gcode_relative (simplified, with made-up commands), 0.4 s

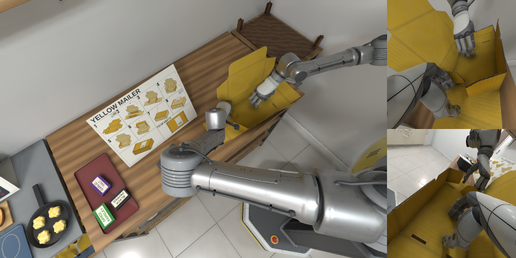R 532 -93 18, 1 0 -100, 10 100 0, 49, tips 13 16 133, 25 82 135, 6 81 135, -11 84 132. L 566 119 36, -2 -8 -100, -57 82 -6, 48, tips 13 -19 134, 24 -83 135, 7 -83 135, -11 -84 131. Base. Camera 258 496 916, 37 -22 -90, -59 -80 -5

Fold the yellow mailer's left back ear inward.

T1 G91 G1 X1.0 Y-7.8 Z19.6 A1.5 B-0.1 C-4.4 S39.3
T1 M100 (thumb) -0.1 0.9 0.7
T2 G91 G1 X-8.0 Y-24.1 Z12.1 A6.5 B-6.0 C-4.9 S38.5
T2 M100 (thumb) 1.0 -4.3 0.3
T2 M100 (index) 0.1 5.1 0.0
T2 M100 (middle) -0.3 5.3 0.0
T2 M100 (ring) 0.0 5.4 0.0
